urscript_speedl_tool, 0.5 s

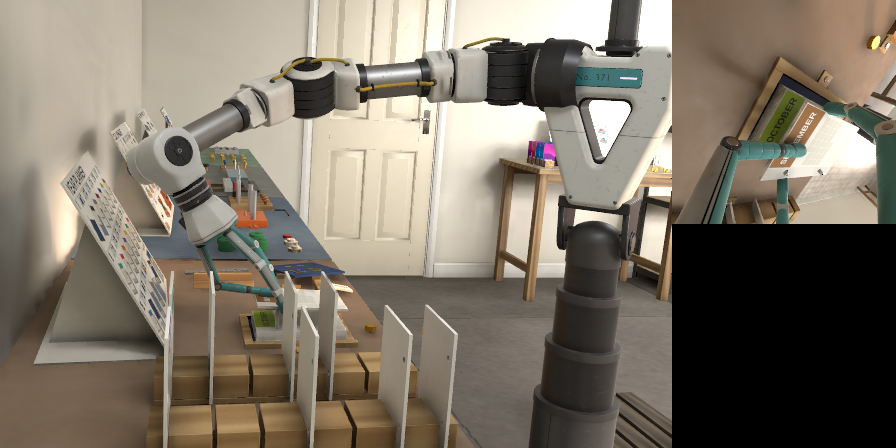R -102 371 1147, 53 84 11, 83 -54 15, 88, tips 0 23 184, 57 29 202, -56 30 202. Base. Camera 1222, 1 19 98, 100 -6 0

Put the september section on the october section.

speedl(in_tool([0.000, -0.021, 0.031, 0.00, 0.00, 0.00]), a=5)
rq_move(148)
set_thumb([0.000, 0.000, 0.000])
set_index([0.000, 0.000, 0.000])
set_middle([0.000, 0.000, 0.000])
set_base([0.000, 0.000, 0.000])
